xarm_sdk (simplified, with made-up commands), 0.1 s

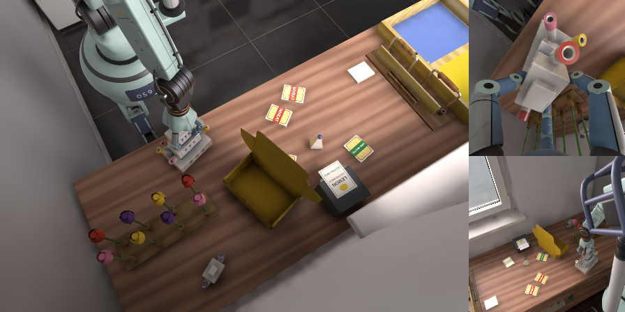R 324 20 146, 1 -14 -99, 97 26 -3, 59, tips 0 -43 147, 31 15 146, -30 17 146. Base. Camera 763 -21 1007, -32 15 -93, 51 86 -3
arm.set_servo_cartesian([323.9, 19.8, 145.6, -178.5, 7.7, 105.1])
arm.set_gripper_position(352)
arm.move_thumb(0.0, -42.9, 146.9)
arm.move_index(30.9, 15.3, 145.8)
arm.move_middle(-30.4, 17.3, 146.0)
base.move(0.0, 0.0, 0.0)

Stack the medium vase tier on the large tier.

arm.set_servo_cartesian([323.9, 19.8, 138.6, -178.5, 7.7, 104.8])
arm.set_gripper_position(262)
arm.move_thumb(0.0, -16.7, 139.5)
arm.move_index(20.4, -0.7, 139.8)
arm.move_middle(-15.1, -2.1, 138.1)
base.move(0.0, 0.3, 0.0)
